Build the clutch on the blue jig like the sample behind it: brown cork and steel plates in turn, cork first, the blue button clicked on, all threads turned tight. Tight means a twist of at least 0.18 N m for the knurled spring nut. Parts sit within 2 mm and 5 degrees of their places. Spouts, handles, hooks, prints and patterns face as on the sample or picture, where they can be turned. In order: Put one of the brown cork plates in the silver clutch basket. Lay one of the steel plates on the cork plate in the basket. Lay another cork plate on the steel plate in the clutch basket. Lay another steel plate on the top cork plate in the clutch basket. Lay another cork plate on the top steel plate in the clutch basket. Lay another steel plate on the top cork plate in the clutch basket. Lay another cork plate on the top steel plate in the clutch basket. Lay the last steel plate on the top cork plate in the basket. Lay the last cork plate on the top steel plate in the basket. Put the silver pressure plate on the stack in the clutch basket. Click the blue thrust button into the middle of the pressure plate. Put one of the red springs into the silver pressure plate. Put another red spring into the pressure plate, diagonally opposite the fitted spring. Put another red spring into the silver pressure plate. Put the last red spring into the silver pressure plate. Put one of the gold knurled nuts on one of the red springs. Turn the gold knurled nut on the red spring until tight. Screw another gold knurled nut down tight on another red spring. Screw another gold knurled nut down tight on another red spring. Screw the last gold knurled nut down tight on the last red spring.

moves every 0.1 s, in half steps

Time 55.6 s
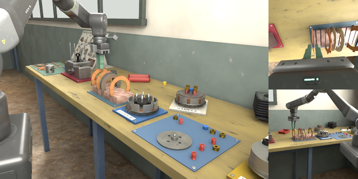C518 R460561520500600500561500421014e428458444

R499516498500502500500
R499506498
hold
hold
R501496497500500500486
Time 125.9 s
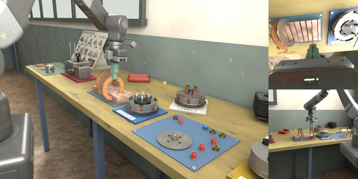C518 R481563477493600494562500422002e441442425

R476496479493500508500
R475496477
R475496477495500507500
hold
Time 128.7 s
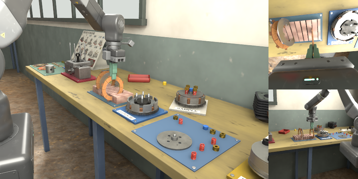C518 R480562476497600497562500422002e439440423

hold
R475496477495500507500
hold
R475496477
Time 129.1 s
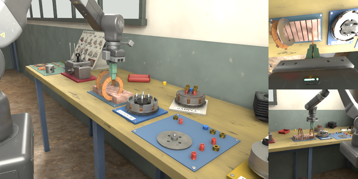C518 R480562476497600498562500422002e439440423

hold
hold
R475496477495500507500
hold
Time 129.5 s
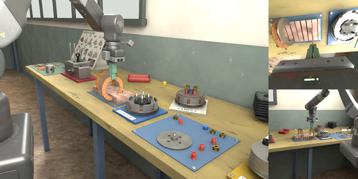C518 R480562476498600499562500422002e439439423

R475496477
R473496478494500505500
hold
R476496479
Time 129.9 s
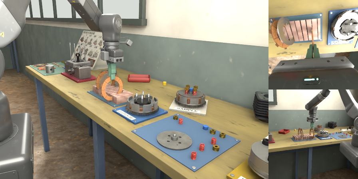C518 R479562476500600500562500422002e438439422

R478496480493500508500
hold
R477498480495500507500
hold
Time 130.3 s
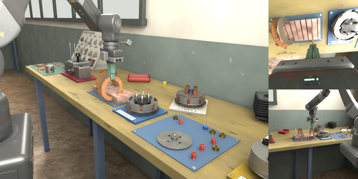C518 R479562475500600500562500422002e437438422

hold
hold
hold
R476498479497500504500
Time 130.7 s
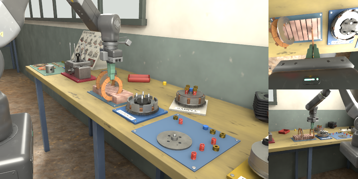C518 R479562475501600501562500422002e437438422

R472500476500500500500
R473500478500500500500
R476500479496500502500
R477500480497500504500
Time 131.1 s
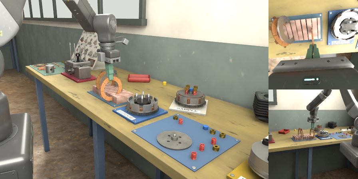C518 R478563474506600504562500422002e435436420

R476500479497500504500
R476500479497500504500
R476502479497500504500
R477502480497500504500
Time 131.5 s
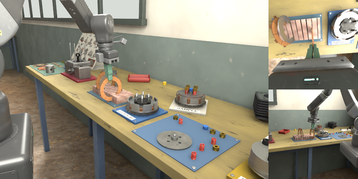C518 R477563474509599507562500422002e434435419

R477502480497500504500
R476502479497500504500
R476502479496500502500
R476502479496500502500
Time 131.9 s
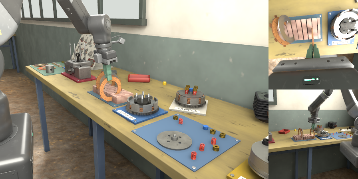C518 R476563473512599509562500422002e433434418

R476502479497500504500
R476502479497500504500
R476502479497500504500
R476502479497500504500
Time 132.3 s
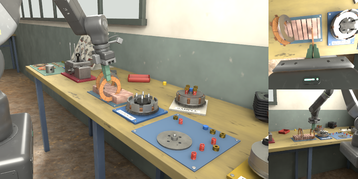C518 R475563472515598512562500422002e431434417

R476504479497500504500
R476504479499500503500
R476504479497500504500
R478504480496500504500
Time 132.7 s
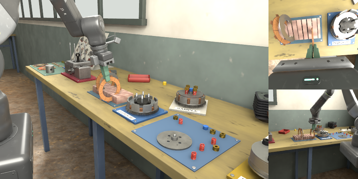C518 R475563472518597515562500422002e430433417

hold
hold
R480502483
R483502484495500507500
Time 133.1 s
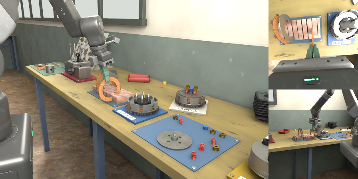C518 R474563472519597515562500422002e430433417

R490500489498500501500
R497498495502500495500
R498498496504500494500
R499498498503500496510
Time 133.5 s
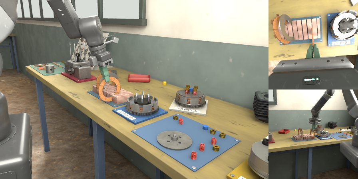C518 R474563471521596516562500422002e430433417

R499498498502500499509
hold
hold
hold
